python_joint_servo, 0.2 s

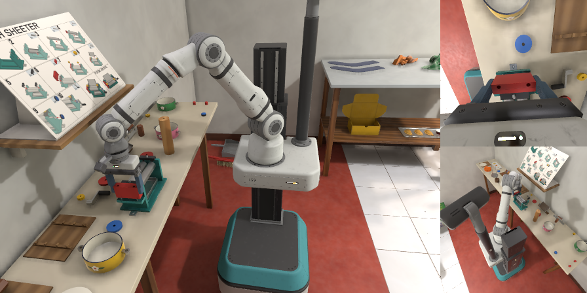R joints 47 31 91 0 58 -49, 452 -419 105, 0 0 -100, 3 -100 0, 84. Torso joints 399. Base. Camera 1151 75 713, -84 -20 -51, -20 98 -6
arm.servo_j([0.820, 0.546, 1.582, 0.004, 1.014, -0.855])
arm.gripper.move(0.084)
torso.move(0.399)
base.move(0.000, 0.000, 0.000)

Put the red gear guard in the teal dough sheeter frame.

arm.servo_j([0.822, 0.555, 1.591, 0.005, 0.996, -0.857])
arm.gripper.move(0.073)
